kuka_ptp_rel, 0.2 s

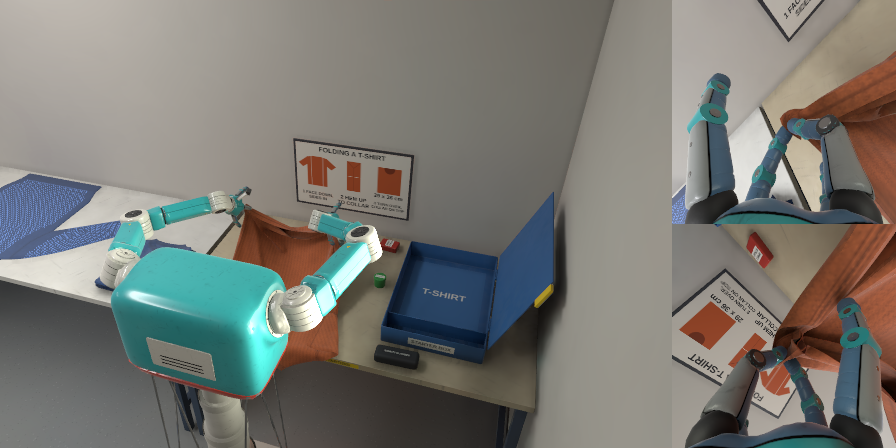R joints 88 38 -92 77 41 -52 -7, 700 -156 256, 80 -1 -59, 0 100 -1, 0, tips 0 -5 124, 75 0 122, 0 8 123, -75 0 122. L joints 67 45 -61 82 -146 57 -30, 699 235 258, 80 -1 -60, -1 -100 0, 0, tips 0 14 120, 76 0 122, 0 5 121, -76 0 122. Torso joints 520. Base. Camera -908 -691 1456, 77 26 -58, 31 -95 -1

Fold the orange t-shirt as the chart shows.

R: PTP_REL {A1 0.17, A2 -2.72, A3 -1.71, A4 -6.11, A5 2.72, A6 3.40, A7 -2.19}
L: PTP_REL {A1 0.60, A2 -2.48, A3 -0.39, A4 -5.80, A5 1.44, A6 -2.74, A7 -2.29}
SET_torso({t1 -1.4})
